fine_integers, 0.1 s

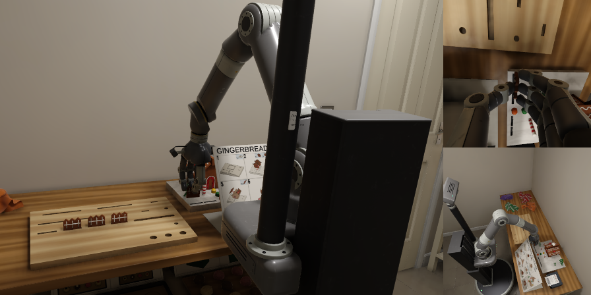R 589 111 96, 12 2 -99, 99 12 12, 3, tips 0 -16 176, 30 10 178, 0 10 178, -30 9 178. Base. Camera -630 497 594, 90 -36 -26, -35 -93 7
58861,11054,9572,20241,22974,1395,332,0,-1622,17605,3034,1016,17772,0,1040,17804,-3034,856,17847,0,0,0

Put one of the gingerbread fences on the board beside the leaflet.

58885,9554,8360,20239,22945,1337,0,0,-1242,17502,3034,932,17688,0,666,17643,-3034,658,17739,3,3,2
